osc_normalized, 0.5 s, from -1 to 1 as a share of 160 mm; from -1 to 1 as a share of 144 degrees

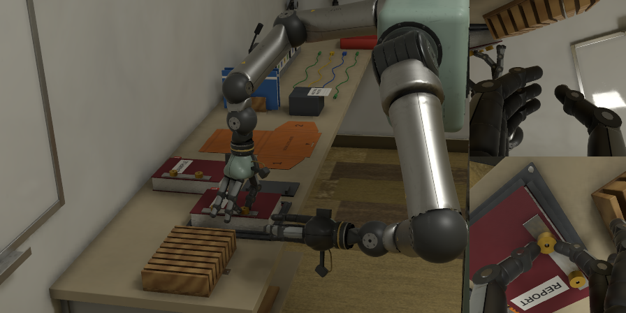R 495 -27 74, 3 5 -100, 50 86 6, 14, tips 0 -18 144, 23 78 145, 0 15 146, -23 84 143. L 357 200 138, 98 -18 -7, 19 91 37, 15, tips 0 18 144, 23 -15 146, 0 -15 146, -23 -15 146. Base. Camera -31 1720 956, 27 -89 -38, -96 -27 -6

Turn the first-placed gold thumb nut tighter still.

[-0.002, 0.003, 0.003, -0.001, -0.002, 0.188, 0.71, 0.000, -0.135, 0.052, 0.000, 0.000, 0.000, 0.000, 0.198, 0.102, 0.000, -0.024, 0.018, 0.000, 0.000, 0.000, 0.000, 0.000, 0.000, 0.76, 0.000, 0.000, 0.000, 0.000, 0.000, 0.000, 0.000, 0.000, 0.000, 0.000, 0.000, 0.000, 0.000, 0.000, 0.000]
